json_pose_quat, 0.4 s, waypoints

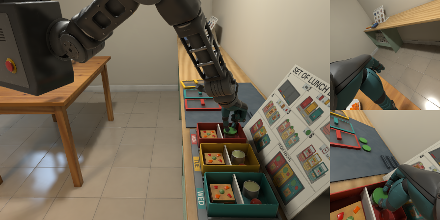R 279 -661 59, 1 0 -100, 93 -37 1, 10, tips 15 29 124, 15 64 125, 6 43 69, -10 42 61. L 380 382 238, 0 0 -100, -100 0 0, 96, tips 15 12 123, 21 -106 124, 4 -106 125, -13 -107 122. Base. Camera -468 -824 495, 77 45 -44, 49 -87 -3
{"right": {"position": [0.279, -0.661, 0.059], "rotation": [0.002, 0.826, 0.563, 0.005], "gripper": 0.010, "thumb": [0.015, 0.029, 0.124], "index": [0.015, 0.064, 0.125], "middle": [0.006, 0.043, 0.069], "ring": [-0.010, 0.042, 0.061]}, "left": {"position": [0.380, 0.382, 0.238], "rotation": [0.000, -0.707, 0.707, 0.000], "gripper": 0.096, "thumb": [0.015, 0.012, 0.123], "index": [0.021, -0.106, 0.124], "middle": [0.004, -0.106, 0.125], "ring": [-0.013, -0.107, 0.122]}, "base": [0.000, 0.000, 0.000]}

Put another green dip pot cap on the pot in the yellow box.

{"right": {"position": [0.280, -0.661, 0.060], "rotation": [0.001, 0.826, 0.563, 0.004], "gripper": 0.012, "thumb": [0.015, 0.027, 0.125], "index": [0.015, 0.066, 0.126], "middle": [0.006, 0.043, 0.072], "ring": [-0.010, 0.041, 0.066]}, "left": {"position": [0.380, 0.382, 0.237]}}
